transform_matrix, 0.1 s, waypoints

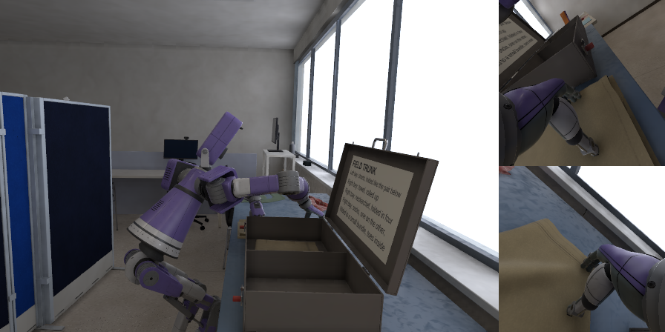R 599 -296 21, 0 0 -100, 91 -41 0, 80, tips 15 -1 124, 21 94 126, 4 94 125, -13 95 122. L 331 -150 18, -1 -4 -100, 33 94 -4, 96, tips 15 9 123, 21 -106 124, 4 -106 125, -13 -107 122. Base. Camera -634 -1438 543, 58 81 -12, 82 -58 3
right matrix: 0.406 0.914 -0.003 0.599 0.914 -0.406 0.005 -0.296 0.003 -0.005 -1.000 0.021; gripper: 0.080; thumb: 0.015 -0.001 0.124; index: 0.021 0.094 0.126; middle: 0.004 0.094 0.125; ring: -0.013 0.095 0.122
left matrix: -0.943 0.333 -0.008 0.331 0.333 0.942 -0.041 -0.150 -0.006 -0.041 -0.999 0.018; gripper: 0.096; thumb: 0.015 0.009 0.123; index: 0.021 -0.106 0.124; middle: 0.004 -0.106 0.125; ring: -0.013 -0.107 0.122
base: 0.000 0.000 0.000

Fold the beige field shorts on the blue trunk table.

right matrix: 0.403 0.915 -0.004 0.599 0.915 -0.403 0.006 -0.296 0.004 -0.006 -1.000 0.040; gripper: 0.081; thumb: 0.014 -0.001 0.124; middle: 0.004 0.095 0.125; ring: -0.012 0.096 0.122
left matrix: -0.943 0.332 -0.014 0.332 0.332 0.942 -0.053 -0.148 -0.004 -0.054 -0.999 0.036; thumb: 0.017 0.009 0.122; index: 0.021 -0.107 0.124; middle: 0.004 -0.107 0.125
